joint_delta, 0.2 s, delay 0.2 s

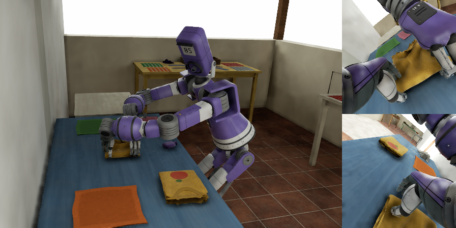R joints 99 24 -79 95 84 -61 -25, 469 64 835, 0 -3 -100, 0 100 -3, 46, tips 15 17 125, 21 77 125, 4 78 125, -12 78 121. L joints 105 25 -80 56 115 -67 -69, 606 61 835, -1 -7 -100, 0 100 -7, 45, tips 15 -17 124, 21 -77 125, 4 -77 125, -13 -78 122. Torso joints 369. Base. Camera 721 1536 1560, -27 -91 -32, -96 27 5

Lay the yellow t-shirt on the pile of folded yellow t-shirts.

R493499498496495505495501t500500500i500500500m500500500r500500500 L494496502491498502492499t500500500i500500500m500501500r500500500 B500500500
